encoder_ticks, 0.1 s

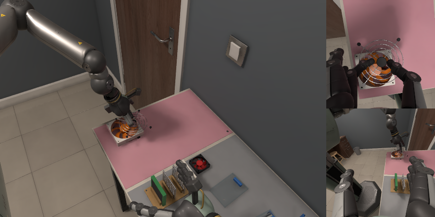R joints 44 64 -35 111 -66 47 137, 435 -151 277, -18 93 -33, 98 17 -7, 126, tips 0 -75 145, 23 74 147, 0 74 147, -23 74 147. L joints 102 53 -120 117 -54 -19 -133, 541 243 78, 37 -8 -93, -21 -98 0, 29, tips 0 24 145, 23 -88 140, 0 -22 147, -23 -86 140. Torso joints 766. Camera 285 -385 846, 37 58 -72, 85 -52 2
2549,2780,1651,3310,1292,2588,3609,126,0,-75,145,23,74,147,0,74,147,-23,74,147,3212,2656,684,3383,1435,1832,531,29,0,24,145,23,-88,140,0,-22,147,-23,-86,140,766

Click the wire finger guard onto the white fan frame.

2550,2779,1650,3308,1291,2588,3607,126,0,-75,145,23,74,147,0,74,147,-23,74,147,3216,2712,673,3427,1427,1817,517,14,0,20,143,23,-87,140,0,-15,144,-23,-86,140,766
